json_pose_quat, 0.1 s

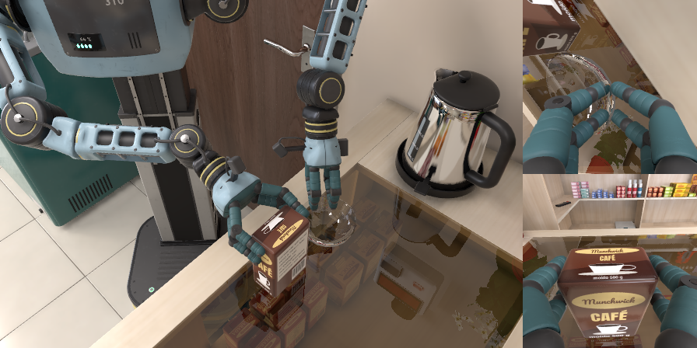R 504 323 126, 70 66 -26, 69 -73 0, 85, tips 19 -53 131, 19 48 131, -19 49 131, -19 -53 131. L 379 416 51, 48 3 -88, -88 -5 -48, 0, tips 19 8 130, 19 -8 131, -19 -9 131, -19 8 130. Camera 931 310 756, -67 -1 -75, 2 100 -3
{"right": {"position": [0.504, 0.323, 0.126], "rotation": [0.225, -0.738, -0.294, -0.564], "gripper": 0.085, "thumb": [0.019, -0.053, 0.131], "index": [0.019, 0.048, 0.131], "middle": [-0.019, 0.049, 0.131], "ring": [-0.019, -0.053, 0.131]}, "left": {"position": [0.379, 0.416, 0.051], "rotation": [0.181, -0.703, 0.666, -0.170], "gripper": 0.000, "thumb": [0.019, 0.008, 0.130], "index": [0.019, -0.008, 0.131], "middle": [-0.019, -0.009, 0.131], "ring": [-0.019, 0.008, 0.130]}}

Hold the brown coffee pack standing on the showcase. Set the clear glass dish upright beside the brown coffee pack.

{"right": {"position": [0.504, 0.323, 0.127], "gripper": 0.071, "thumb": [0.019, -0.046, 0.132], "index": [0.019, 0.034, 0.131], "middle": [-0.019, 0.035, 0.131], "ring": [-0.019, -0.039, 0.132]}, "left": {"position": [0.377, 0.413, 0.035], "rotation": [0.175, -0.687, 0.683, -0.175], "thumb": [0.019, 0.002, 0.128], "index": [0.019, 0.004, 0.125], "middle": [-0.019, 0.004, 0.125], "ring": [-0.019, -0.003, 0.125]}}
